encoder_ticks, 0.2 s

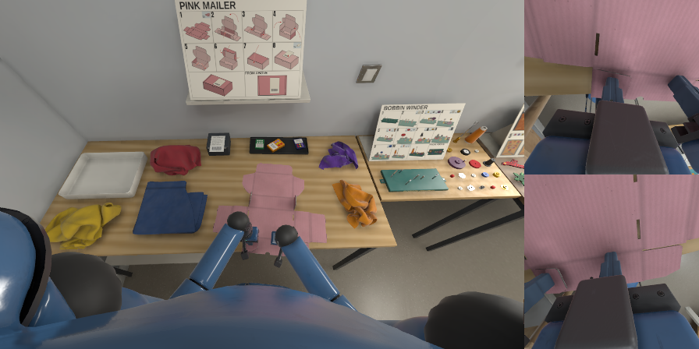R joints -34 -10 94 -7 -74 36, 359 -55 17, 21 0 -98, -1 -100 -1, 0. L joints -22 -10 96 7 -83 21, 343 79 23, 0 -14 -99, -1 -99 14, 0. Torso joints 804. Base. Camera 98 6 918, 55 5 -83, 9 -100 0
1656,1931,3122,1971,1204,2463,0,1798,1929,3141,2131,1109,2285,0,804,0,0,2048

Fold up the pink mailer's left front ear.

1658,1934,3105,1972,1219,2462,1,1799,1935,3127,2133,1115,2281,0,804,0,0,2048
